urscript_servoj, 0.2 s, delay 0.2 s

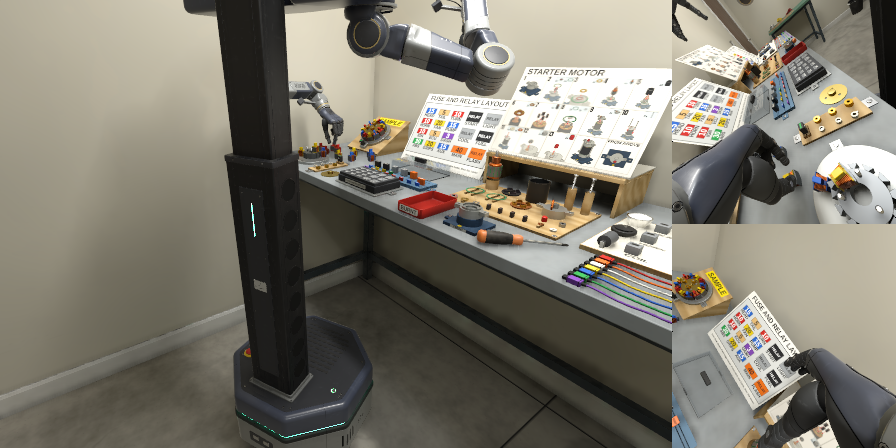R joints 73 77 -49 103 70 -98 17, 462 -371 1237, 0 0 -100, 100 0 0, 96, tips 15 -12 123, 21 106 124, 4 106 125, -13 107 122, -28 104 102. L joints 30 57 -59 46 87 -92 -97, 535 171 943, -2 -6 -100, 26 96 -7, 6, tips 15 -31 124, 16 -62 126, 6 -43 74, -10 -40 66, -21 -39 59. Torso joints 700. Base. Camera -862 -655 1267, 79 46 -40, 50 -87 -1
servoj([1.2686, 1.3437, -0.8495, 1.7980, 1.2283, -1.7047, 0.2961]) # right
rq_move(0) # right
set_thumb([0.015, -0.012, 0.123]) # right
set_index([0.021, 0.106, 0.124]) # right
set_middle([0.004, 0.106, 0.125]) # right
set_ring([-0.013, 0.107, 0.122]) # right
set_little([-0.028, 0.104, 0.102]) # right
servoj([0.5193, 0.9978, -1.0288, 0.7976, 1.5137, -1.5980, -1.7014]) # left
rq_move(238) # left
set_thumb([0.015, -0.031, 0.124]) # left
set_index([0.016, -0.062, 0.126]) # left
set_middle([0.006, -0.043, 0.074]) # left
set_ring([-0.010, -0.040, 0.066]) # left
set_little([-0.021, -0.039, 0.059]) # left
set_torso([0.700])
set_base([0.000, 0.000, 0.0000])

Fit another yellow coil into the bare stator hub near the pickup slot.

servoj([1.2704, 1.3439, -0.8478, 1.8010, 1.2304, -1.7065, 0.2975]) # right
servoj([0.3346, 1.0881, -1.0046, 0.5084, 1.5449, -1.6170, -1.8937]) # left
rq_move(236) # left
set_thumb([0.015, -0.031, 0.125]) # left
set_index([0.015, -0.063, 0.126]) # left
set_ring([-0.010, -0.040, 0.065]) # left
